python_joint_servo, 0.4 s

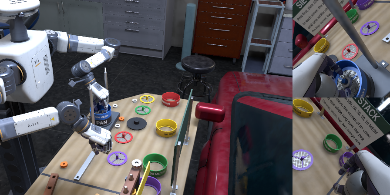R joints 85 82 -85 120 71 -57 31, 502 -342 153, 0 0 -100, 98 20 0, 11, tips 15 28 125, 15 66 125, 6 43 74, -10 40 66, -21 39 60. L joints 76 29 -92 135 38 -91 87, 395 11 97, 1 -1 -100, -95 30 -2, 20, tips 16 -22 124, 15 -72 126, 7 -44 66, -10 -42 58, -22 -41 53. Torso joints 683. Base. Camera 766 -1144 917, -10 84 -53, 99 14 3
right.servo_j([1.480, 1.428, -1.489, 2.089, 1.240, -0.997, 0.549])
right.gripper.move(0.011)
right.move_thumb(0.015, 0.028, 0.125)
right.move_index(0.015, 0.066, 0.125)
right.move_middle(0.006, 0.043, 0.074)
right.move_ring(-0.010, 0.040, 0.066)
right.move_little(-0.021, 0.039, 0.060)
left.servo_j([1.331, 0.501, -1.600, 2.361, 0.659, -1.593, 1.526])
left.gripper.move(0.020)
left.move_thumb(0.016, -0.022, 0.124)
left.move_index(0.015, -0.072, 0.126)
left.move_middle(0.007, -0.044, 0.066)
left.move_ring(-0.010, -0.042, 0.058)
left.move_little(-0.022, -0.041, 0.053)
torso.move(0.683)
base.move(0.000, 0.000, 0.000)

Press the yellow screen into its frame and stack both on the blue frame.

right.servo_j([1.479, 1.427, -1.489, 2.087, 1.240, -0.997, 0.549])
right.move_index(0.016, 0.066, 0.125)
right.move_middle(0.006, 0.043, 0.075)
right.move_little(-0.021, 0.039, 0.059)
left.servo_j([1.418, 0.478, -1.469, 2.277, 0.826, -1.624, 1.464])
left.gripper.move(0.022)
left.move_thumb(0.016, -0.021, 0.124)
left.move_index(0.015, -0.073, 0.126)
left.move_middle(0.006, -0.044, 0.072)
left.move_ring(-0.010, -0.041, 0.064)
left.move_little(-0.021, -0.039, 0.059)
